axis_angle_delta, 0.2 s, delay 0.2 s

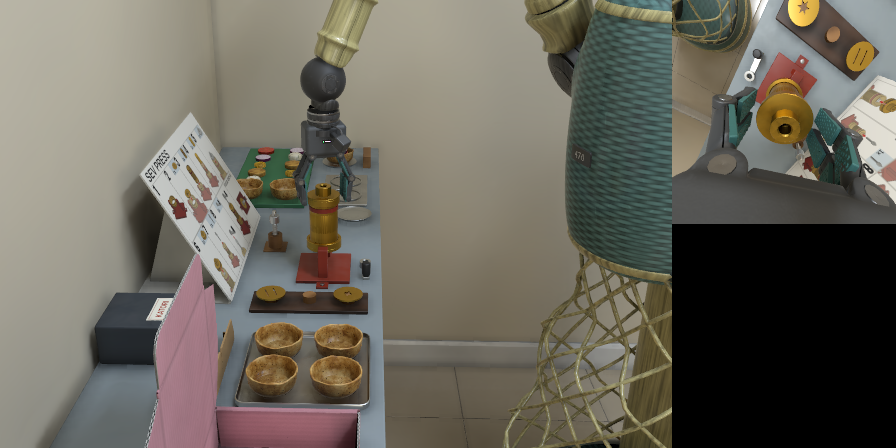R 612 -254 172, 1 0 -100, 100 -1 1, 76. Base. Camera 938 1152 735, -22 -89 -40, -97 24 -1

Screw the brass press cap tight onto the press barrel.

position: 0.0 0.0 0.0; rotation: -0.01 0.00 1.00 52.7
base: 0.0 0.0 0.0
